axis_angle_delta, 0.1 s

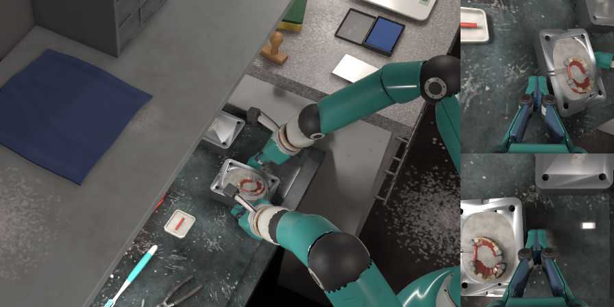R 609 -277 24, 49 4 -87, 2 -100 -3, 0. L 582 -138 23, 57 -40 -72, -25 -91 32, 0. Camera 275 735 1418, 22 -57 -79, -90 -44 6

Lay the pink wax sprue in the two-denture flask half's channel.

right position: 0.0 0.0 0.0; rotation: 0.40 0.40 -0.83 0.1
left position: 0.1 0.0 0.0; rotation: 0.87 0.49 -0.06 0.2; gripper: 0.0
